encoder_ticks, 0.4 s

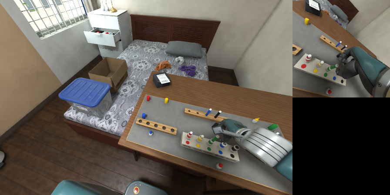R joints 31 78 -46 139 36 -71 67, 423 -238 956, 4 -1 -100, 100 -8 4, 29, tips 15 26 124, 23 70 125, 6 70 125, -10 40 66, -21 39 60. Torso joints 726. Base. Camera 126 19 1445, 63 20 -75, 31 -95 0
2402,2936,1527,3626,2462,1237,2811,29,15,26,124,23,70,125,6,70,125,-10,40,66,-21,39,60,726,0,0,2048

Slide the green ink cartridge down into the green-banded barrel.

2425,2924,1537,3609,2519,1215,2781,16,15,31,123,23,64,125,6,65,125,-10,40,66,-21,39,60,726,0,0,2048
